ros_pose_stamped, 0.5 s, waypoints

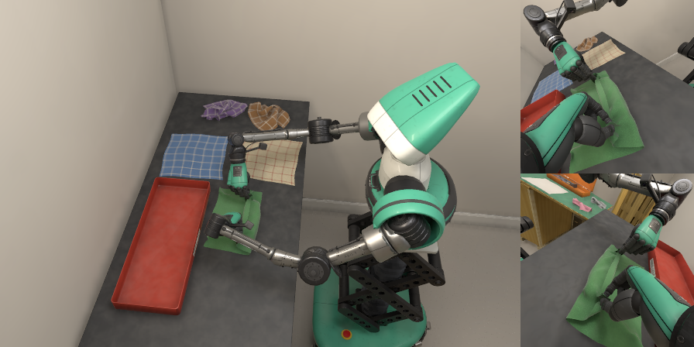R 542 -83 898, -20 0 -98, -1 100 0, 0, tips 16 41 122, 16 55 124, 7 44 63, -10 43 56, -22 42 51. L 543 103 898, -21 0 -98, 0 100 0, 0, tips 16 -42 123, 16 -56 124, 7 -45 63, -10 -43 56, -22 -42 51. Base. Camera 352 1015 2229, 9 -67 -74, -99 -12 0
right_pose: {position: {x: 0.5423, y: -0.0827, z: 0.8978}, orientation: {x: 0.003, y: -0.995, z: 0.001, w: 0.102}}
right_gripper: {position: 0.0000}
right_thumb: {thumb_x: 0.0158, thumb_y: 0.0415, thumb_z: 0.1223}
right_index: {index_x: 0.0164, index_y: 0.0551, index_z: 0.1239}
right_middle: {middle_x: 0.0068, middle_y: 0.0445, middle_z: 0.0631}
right_ring: {ring_x: -0.0101, ring_y: 0.0432, ring_z: 0.0559}
right_little: {little_x: -0.0220, little_y: 0.0418, little_z: 0.0513}
left_pose: {position: {x: 0.5426, y: 0.1034, z: 0.8984}, orientation: {x: 0.000, y: -0.995, z: 0.000, w: 0.103}}
left_gripper: {position: 0.0000}
left_thumb: {thumb_x: 0.0160, thumb_y: -0.0416, thumb_z: 0.1230}
left_index: {index_x: 0.0162, index_y: -0.0559, index_z: 0.1242}
left_middle: {middle_x: 0.0068, middle_y: -0.0447, middle_z: 0.0625}
left_ring: {ring_x: -0.0104, ring_y: -0.0427, ring_z: 0.0559}
left_little: {little_x: -0.0219, little_y: -0.0419, little_z: 0.0509}
base: {forward: 0.0000, left: 0.0000, turn_left: 0.000}

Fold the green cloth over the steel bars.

right_pose: {position: {x: 0.5453, y: -0.0835, z: 0.8769}, orientation: {x: 0.002, y: -0.995, z: 0.001, w: 0.103}}
right_thumb: {thumb_x: 0.0168, thumb_y: 0.0501, thumb_z: 0.1189}
right_index: {index_x: 0.0184, index_y: 0.0455, index_z: 0.1205}
right_middle: {middle_x: 0.0067, middle_y: 0.0446, middle_z: 0.0632}
right_ring: {ring_x: -0.0103, ring_y: 0.0435, ring_z: 0.0556}
right_little: {little_x: -0.0214, little_y: 0.0411, little_z: 0.0515}
left_pose: {position: {x: 0.5453, y: 0.1035, z: 0.8775}, orientation: {x: 0.000, y: -0.994, z: 0.000, w: 0.106}}
left_thumb: {thumb_x: 0.0161, thumb_y: -0.0507, thumb_z: 0.1197}
left_index: {index_x: 0.0176, index_y: -0.0460, index_z: 0.1203}
left_middle: {middle_x: 0.0067, middle_y: -0.0448, middle_z: 0.0630}
left_ring: {ring_x: -0.0106, ring_y: -0.0430, ring_z: 0.0555}
left_little: {little_x: -0.0215, little_y: -0.0419, little_z: 0.0509}
base: {forward: 0.0000, left: 0.0001, turn_left: 0.000}
